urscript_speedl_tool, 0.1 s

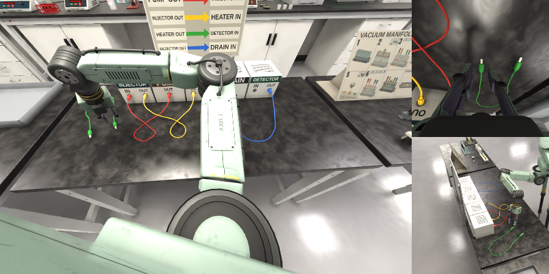R -389 398 401, -22 95 22, -86 -9 -50, 30. Base. Head 14 53. Camera 1252, 0 79 61, 100 0 0

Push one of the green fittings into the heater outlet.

speedl(in_tool([-0.086, 0.018, 0.105, 0.22, 0.86, -0.04]), a=5)
rq_move(190)
set_base([0.000, 0.000, 0.00])
set_head([0.00, 0.00])
